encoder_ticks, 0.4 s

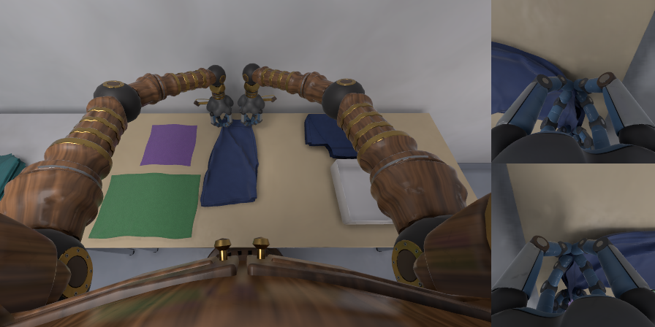R joints 11 71 -101 51 84 -72 -96, 796 -50 866, -7 0 -100, -74 67 6, 8, tips 0 -15 174, 9 -4 171, 0 13 173, -13 -1 172. L joints 17 73 -106 56 86 -70 -90, 792 99 866, -7 0 -100, 67 74 -4, 8, tips 0 14 173, 11 1 173, 0 -14 173, -10 5 172. Torso joints 480. Base. Camera 105 -2 1705, 46 -2 -89, -3 -100 0
2178,2854,897,2628,3007,1226,954,8,0,-15,174,9,-4,171,0,13,173,-13,-1,172,2240,2876,845,2684,3030,1247,1022,8,0,14,173,11,1,173,0,-14,173,-10,5,172,480,0,0,2048

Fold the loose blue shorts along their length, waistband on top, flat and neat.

2201,2877,879,2684,3015,1225,986,0,0,3,161,-13,0,154,0,-14,153,14,0,153,2261,2899,831,2740,3032,1249,1055,0,0,-2,162,-15,0,152,0,15,152,16,0,152,479,0,0,2048
